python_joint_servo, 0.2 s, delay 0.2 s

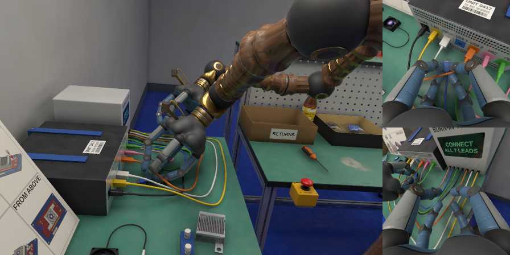R joints 98 43 -90 101 85 -57 109, 672 -433 59, 63 54 -56, -18 -59 -78, 36, tips 0 -28 179, 28 0 179, 0 27 179, -27 0 179. L joints -16 83 -121 73 -129 83 84, 725 -187 29, 66 29 -70, 73 -45 51, 20, tips 0 20 179, 20 0 179, 0 -19 179, -21 0 179. Torso joints 343. Camera 745 492 454, -15 -91 -39, -99 13 8
right.servo_j([1.709, 0.754, -1.569, 1.757, 1.475, -1.000, 1.909])
right.gripper.move(0.036)
right.move_thumb(0.000, -0.028, 0.179)
right.move_index(0.028, 0.000, 0.179)
right.move_middle(0.000, 0.027, 0.179)
right.move_ring(-0.027, 0.000, 0.179)
left.servo_j([-0.275, 1.451, -2.118, 1.279, -2.259, 1.448, 1.459])
left.gripper.move(0.020)
left.move_thumb(0.000, 0.020, 0.179)
left.move_index(0.020, 0.000, 0.179)
left.move_middle(0.000, -0.019, 0.179)
left.move_ring(-0.021, 0.000, 0.179)
torso.move(0.343)

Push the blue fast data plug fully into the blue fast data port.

right.move_middle(0.000, 0.028, 0.179)
right.move_ring(-0.028, 0.000, 0.179)
left.servo_j([-0.279, 1.446, -2.117, 1.261, -2.255, 1.446, 1.455])
left.gripper.move(0.012)
left.move_thumb(0.000, 0.017, 0.177)
left.move_index(0.016, 0.000, 0.177)
left.move_middle(0.000, -0.015, 0.176)
left.move_ring(-0.016, 0.000, 0.177)
